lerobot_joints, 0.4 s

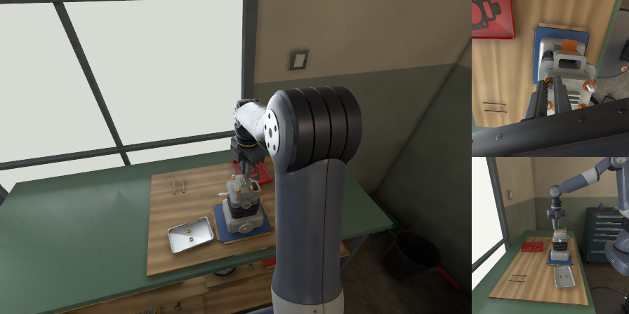R joints 3 32 79 0 69 -117, 528 -27 233, 0 0 -100, -92 -40 1, 12. Torso joints 543. Base. Camera 23 133 757, 73 -18 -65, -24 -97 0
{"j1.pos": 3.3, "j2.pos": 31.5, "j3.pos": 79.2, "j4.pos": -0.1, "j5.pos": 69.5, "j6.pos": -116.6, "grip.pos": 11, "t1.pos": 543.3, "forward.pos": 0.0, "left.pos": 0.0, "turn_left.pos": 0.0}

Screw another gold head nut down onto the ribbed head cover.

{"j1.pos": 3.3, "j2.pos": 31.6, "j3.pos": 79.0, "j4.pos": -0.3, "j5.pos": 69.8, "j6.pos": -61.2, "grip.pos": 0, "t1.pos": 543.4, "forward.pos": 0.0, "left.pos": 0.0, "turn_left.pos": 0.0}
